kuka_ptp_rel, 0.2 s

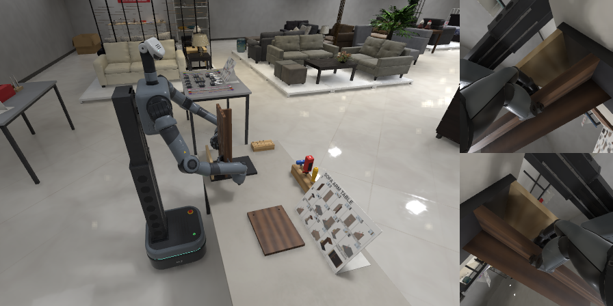R joints 13 27 -24 67 120 -94 160, 423 -66 874, 33 94 1, -94 33 -1, 13, tips 17 33 123, 25 62 124, 6 63 124, -14 62 121. L joints 30 38 -55 54 147 -94 147, 427 106 873, 25 -97 0, 97 25 0, 13, tips 17 -32 123, 25 -61 125, 6 -62 124, -14 -61 121. Torso joints 790. Base. Camera 127 -1332 1799, 21 80 -56, 96 -26 -1

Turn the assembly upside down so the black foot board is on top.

R: PTP_REL {A1 -0.21, A2 0.32, A3 0.11, A4 0.93, A5 0.20, A6 0.18, A7 0.59}
R: GRIP(0.4)
L: PTP_REL {A1 -0.24, A2 0.81, A3 0.06, A4 1.42, A5 0.27, A6 0.46, A7 0.45}
L: GRIP(0.0)
